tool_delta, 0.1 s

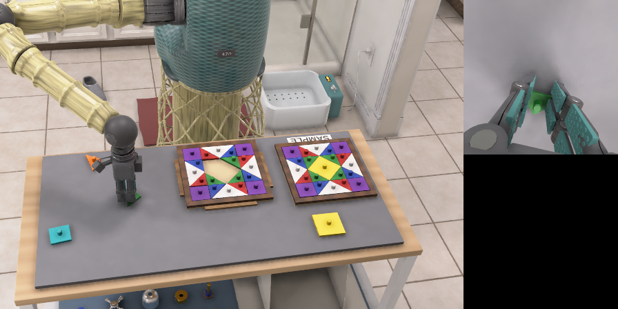R -230 1244 1150, 0 100 0, -8 0 100, 27. Base. Camera 2124, 4 68 73, 100 -6 0

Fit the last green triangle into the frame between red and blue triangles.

R501500500500500500473 B500500500
